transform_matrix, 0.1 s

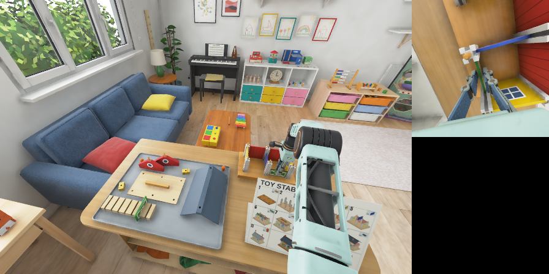R 680 -114 74, 0 2 -100, 100 2 0, 17. Base. Camera 3 154 810, 75 17 -63, 22 -98 0
matrix: -0.020 1.000 -0.001 0.680 1.000 0.020 0.017 -0.114 0.017 -0.001 -1.000 0.074; gripper: 0.017
base: 0.000 0.000 0.000

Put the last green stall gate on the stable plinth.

matrix: -0.020 1.000 -0.001 0.680 1.000 0.020 0.015 -0.114 0.015 -0.001 -1.000 0.076
